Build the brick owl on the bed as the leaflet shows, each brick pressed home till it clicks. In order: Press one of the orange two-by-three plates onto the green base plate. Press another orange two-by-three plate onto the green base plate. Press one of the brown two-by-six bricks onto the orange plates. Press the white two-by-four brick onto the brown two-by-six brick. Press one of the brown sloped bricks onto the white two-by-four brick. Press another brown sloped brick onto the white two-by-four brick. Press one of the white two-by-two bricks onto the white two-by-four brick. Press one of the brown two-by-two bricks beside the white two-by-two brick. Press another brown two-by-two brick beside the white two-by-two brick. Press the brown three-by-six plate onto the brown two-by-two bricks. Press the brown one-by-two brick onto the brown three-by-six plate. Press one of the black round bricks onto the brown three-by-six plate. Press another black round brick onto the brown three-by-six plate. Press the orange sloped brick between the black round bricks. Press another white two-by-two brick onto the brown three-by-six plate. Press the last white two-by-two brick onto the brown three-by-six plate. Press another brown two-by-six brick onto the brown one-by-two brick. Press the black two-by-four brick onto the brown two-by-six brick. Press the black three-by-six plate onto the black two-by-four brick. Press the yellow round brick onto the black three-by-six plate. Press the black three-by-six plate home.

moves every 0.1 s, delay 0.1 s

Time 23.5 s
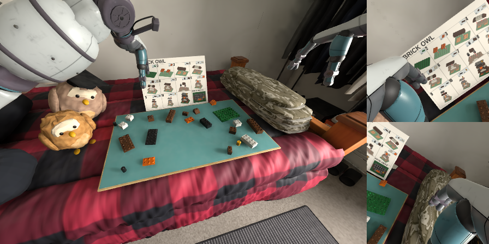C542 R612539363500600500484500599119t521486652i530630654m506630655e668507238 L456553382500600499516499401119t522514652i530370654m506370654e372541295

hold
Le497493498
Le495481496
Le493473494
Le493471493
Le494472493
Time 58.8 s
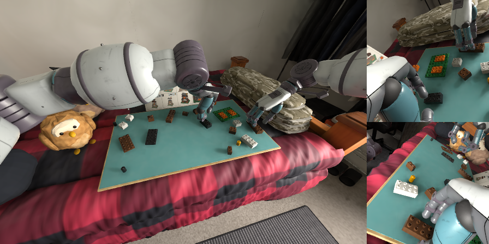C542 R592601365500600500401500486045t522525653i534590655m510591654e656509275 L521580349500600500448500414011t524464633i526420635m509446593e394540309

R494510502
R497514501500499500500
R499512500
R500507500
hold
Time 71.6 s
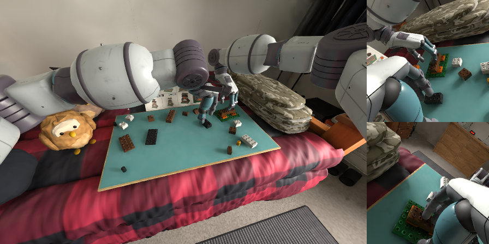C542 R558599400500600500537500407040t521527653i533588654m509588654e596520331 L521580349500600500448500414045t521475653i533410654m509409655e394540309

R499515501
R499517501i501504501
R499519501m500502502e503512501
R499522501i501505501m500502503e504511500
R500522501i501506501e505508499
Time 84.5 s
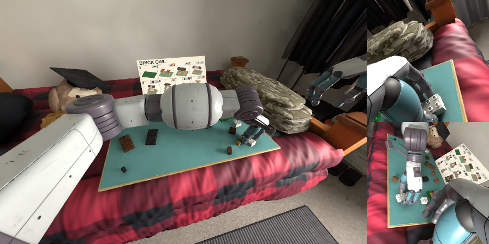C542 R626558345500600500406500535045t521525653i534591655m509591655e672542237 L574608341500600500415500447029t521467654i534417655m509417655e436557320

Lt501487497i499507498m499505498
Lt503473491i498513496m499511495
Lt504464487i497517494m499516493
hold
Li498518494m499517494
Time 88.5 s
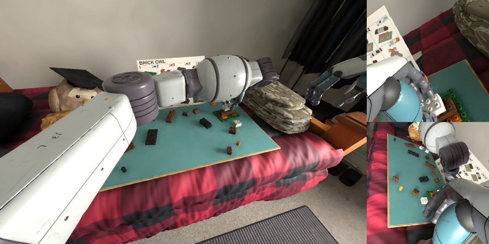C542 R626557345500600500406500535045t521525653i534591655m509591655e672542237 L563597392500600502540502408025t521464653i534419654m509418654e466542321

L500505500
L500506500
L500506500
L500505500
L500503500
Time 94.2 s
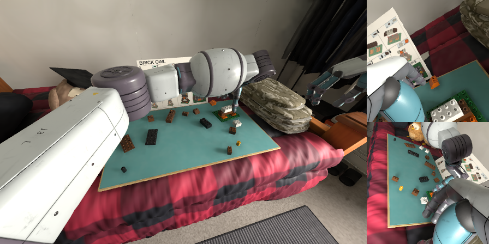C542 R626557344500600500406500535045t521525653i534591655m509591655e672542237 L556592392498600501541502409083t521512652i523371653m508445599e461539322

Lt500494501i500502500
L498499500500502500500t500490501i500504501
L496499500500505500500t500487501i500507501
L492499500500509500500t500488500i500506500
L488499499500513500500t500489500i500506499
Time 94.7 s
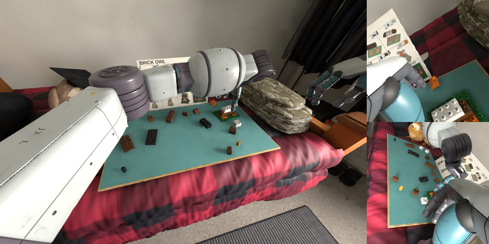C542 R626557344500600500406500535045t521525653i534591655m509591655e672542237 L555591392498600501537502407071t522504653i522379655m508445593e459539322

L485500500500517499500t500489500i500507499
L483501500499519499500t499489500i499507499e462500500
L482502500499519499500t499489500i499509500e462500499
L483501499500519500500t500489500i500510500e465502498
L483502499499519500500t500490500i500511500e464504496
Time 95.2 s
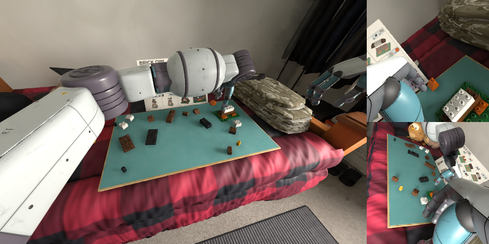C542 R626557344500600500406500535045t521525653i534591655m509591655e672542237 L548591392498600502508502400048t521487653i521391655m508445593e442539322

L483502500499519499500t500491500i500511500e465504495
L483502500499519499500t500499500i501511500e468505495
L483502499499520499500t500499500i500505500e469505494
L483503500499520499500t500499500i500505500
L483502500500519499500t501493499i501508499m500500498
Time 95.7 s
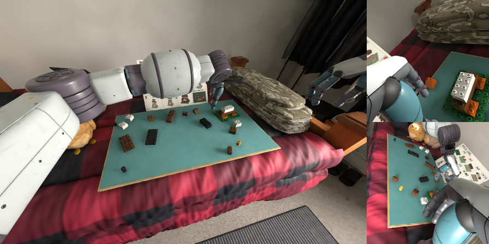C542 R626557344500600500406500535045t521525653i534591655m509591655e672542237 L539592391499600502472501404031t521477653i522406655m508445593e425541320

L482502500499519499500t500501500i500502500m500500499
L483502500499519499500t500501500i500501500
L483503500499519500500t500501500i500498500m500500501
L483503500499519500500t500499500i500499500e482504494
L483502500499520499500e483504494
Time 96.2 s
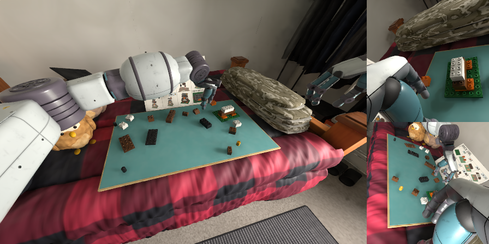C542 R626557345500600500406500535045t521525653i534591655m509591655e672542237 L530594391499600502439501420028t521476653i522410655m508446592e412544316

L483503500499519499500
L483503500499519500500
L483503500499519500500
L483503500499519500500
L483504500499519500500
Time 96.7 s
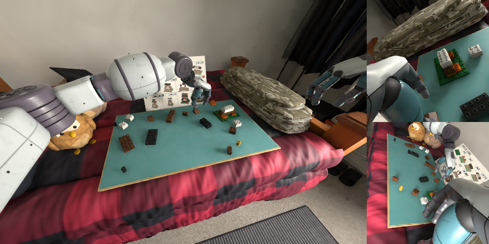C542 R626557344500600500406500535045t521525653i534591655m509591655e672542237 L521595391500600501415501447027t522475653i522409655m508445593e405548313

L483503500499519500500
L483504500499520500500e500507499
L483503500500520501500
L484503500500519501500
L484504499499519501500
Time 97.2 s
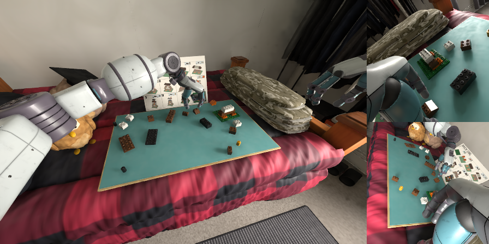C542 R626557344500600500406500535045t521525653i534591655m509591655e672542237 L512597391501600501402501482027t522475653i522409655m508445593e403553312

L483505499499519501500
L483504500499519501500
L484504500499519501500
L487504500499517501500e511497504
L489505500499514501500
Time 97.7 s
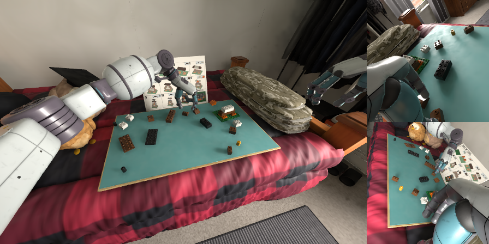C542 R626557344500600500406500535045t521525653i534591655m509591655e672542237 L503599390501600501402501517027t522475653i522409655m508445593e407556313

L492504500500509501500
L495504500500506501500
hold
hold
hold
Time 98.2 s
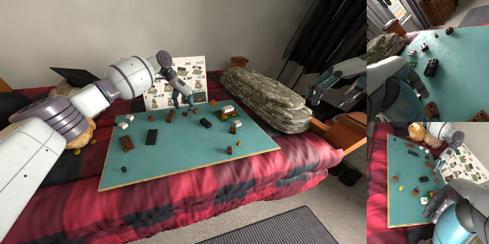C542 R626557344500600500406500535045t521525653i534591655m509591655e672542237 L499601390501600500406501533027t522475653i522409655m508445593e410556314

L503502500
L505504500500500501500
L506509500
L505513501
L503514500
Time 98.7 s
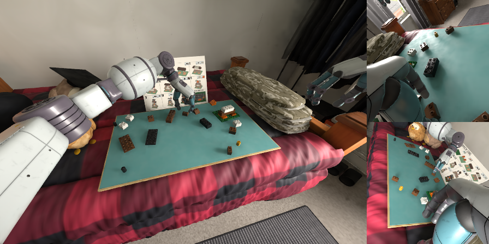C542 R626557344500600500406500535045t521525653i534591655m509591655e672542237 L501603390500600500406499533027t522475653i522409655m508445593e411556315

L501511500
L500508500
L500505500
hold
hold
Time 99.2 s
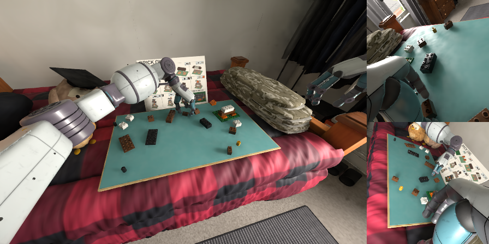C542 R626557344500600500406500535045t521525653i534591655m509591655e672542237 L501608391499600500406499533027t522475653i522409655m508445593e412560314

Lt500498500i500503500
L500501500t500496500i500505500
hold
Lt500496500i501505500
Li501505500
Lt500497500
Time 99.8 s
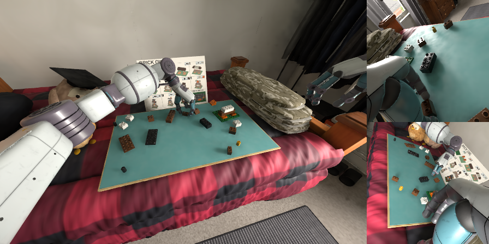C542 R626557344500600500406500535045t521525653i534591655m509591655e672542237 L501608391499600500406499533021t522471653i523414655m508445593e412560314

Lt500497500i500505500
Lt500497500i500504500
Lt499500500i500502500
Lt500497500i500503499m500500499
L500500500t500493499i501508498m500500496
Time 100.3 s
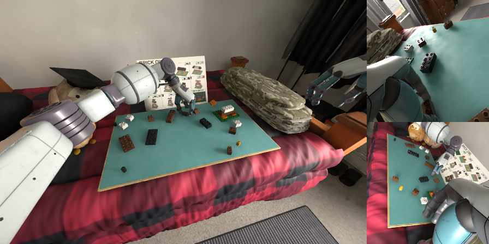C542 R626557344500600500406500535045t521525653i534591655m509591655e672542237 L501608391499600500406499533016t522469653i523419655m508445593e412560314

Lt501489497i501511497
Lm500500496
Lt501488497i502511497m500500496
Lm500500496
Lm500500496
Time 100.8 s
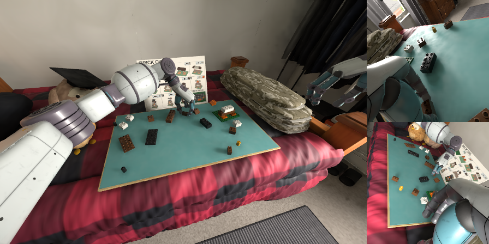C542 R626557344500600500406500535045t521525653i534591655m509591655e672542237 L501608390499600500406499533014t522467653i523420655m509445587e412560314

Lm500500496
L501497500499499500500
L501492500499498500500m500500496
L504487500500495500500e495491500
L507484499501491500500
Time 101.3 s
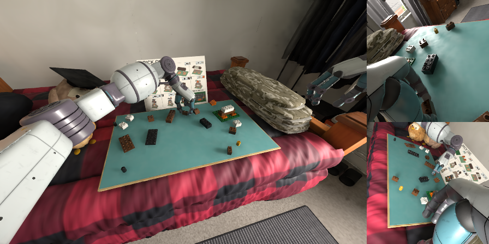C542 R626557344500600500406500535045t521525653i534591655m509591655e672542237 L502606390499600499405500531014t521467653i524420655m509445581e413559314

L510484499500487500500m500499498
L511487499500484500500
L513489500500482499500
L514491499500481499500
L514492499500481499500e489492497
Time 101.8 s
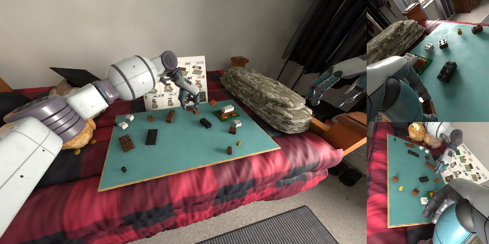C542 R626557344500600500406500535045t521525653i534591655m509591655e672542237 L508599390499600499400499503014t521467653i524420655m509444579e408555314

L513493499501482500500
L513493500501482500500
L514495499501481499500
L514495500501481499500
L514495499500482499500e498488501
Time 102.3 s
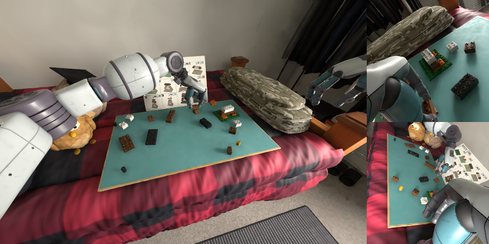C542 R626557344500600500406500535045t521525653i534591655m509591655e672542237 L515595390499600499405499469014t521467653i524420655m509444579e404551313

L514495499500482499500
L514496499501481500500
L514496499501481500500
L514497499501482500500
L514497499501482500500
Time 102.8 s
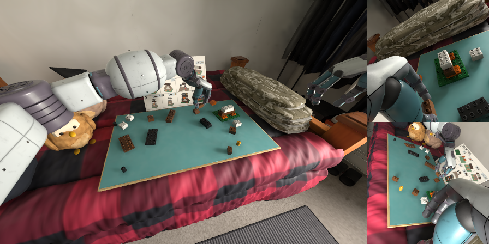C542 R626557344500600500406500535045t521525653i534591655m509591655e672542237 L523593389500600499422499438014t521467653i524420655m509444579e405545314

L514498499500481500500e510489504
L514498499500481500500e513489505
L514497500501481500500e514491505
L515498499501482500500e517494506
L514499499500482500500e519494506
